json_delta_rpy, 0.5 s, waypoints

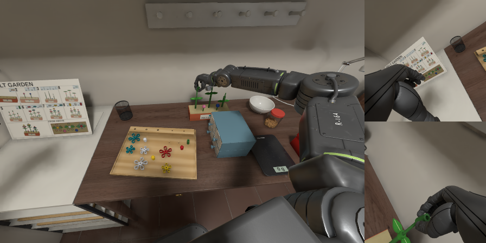R 681 -331 203, 33 9 -94, 91 24 34, 6, tips 13 29 105, 20 47 105, 5 49 105, -8 35 49, -18 34 44. L 459 336 353, 0 0 -100, -100 0 0, 81, tips 13 10 103, 18 -89 104, 3 -90 105, -11 -90 102, -24 -88 86. Base. Head -21 46. Camera 129 -29 592, 65 -25 -72, -35 -93 0

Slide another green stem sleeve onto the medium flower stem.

{"right": {"position": {"x": 3.6, "y": 1.8, "z": -0.9}, "rotation": {"roll": -1.5, "pitch": 6.5, "yaw": -0.1}, "grip": 0.00, "thumb": {"thumb_x": 0.7, "thumb_y": 6.8, "thumb_z": -2.4}, "index": {"index_x": -1.0, "index_y": -4.6, "index_z": -1.7}, "middle": {"middle_x": 0.0, "middle_y": -2.5, "middle_z": -1.1}, "ring": {"ring_x": 0.0, "ring_y": 0.1, "ring_z": -0.1}, "little": {"little_x": 0.2, "little_y": -0.1, "little_z": -0.1}}, "left": {"position": {"x": 0.1, "y": 0.1, "z": -0.1}}, "base": {"forward": 0.2, "left": 0.0, "turn_left": 0.0}}
